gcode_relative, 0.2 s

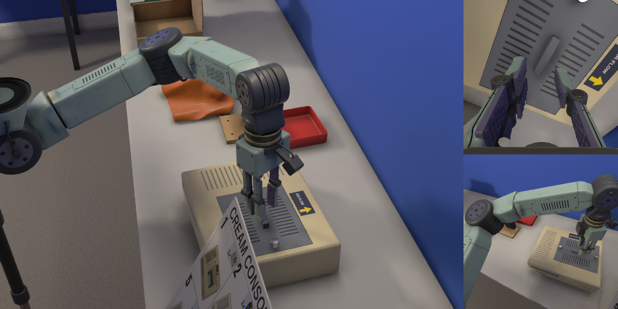R 679 -281 913, 0 0 -100, 88 48 0, 32. Camera 436 -1158 1706, 17 78 -60, 97 -24 -4

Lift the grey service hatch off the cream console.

G91 G1 X-0.3 Y8.8 Z-0.2 A0.2 B-0.1 C-17.4 S31.7
